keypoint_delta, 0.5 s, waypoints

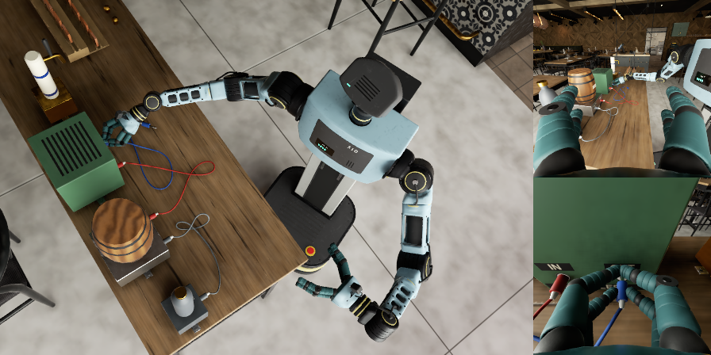R -390 1613 813, -73 42 -53, -59 0 81, 0, tips 18 -6 127, 19 3 126, -19 12 129, -19 -13 130. L 288 1277 297, -72 7 69, 69 2 72, 112, tips 19 66 131, 19 -66 131, -19 -66 131, -19 66 131. Base. Camera 1683, 11 91 39, 99 -12 0

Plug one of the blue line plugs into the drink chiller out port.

R501523498486454492486454492t501519489i500475482m500467479r500533479 B500500501
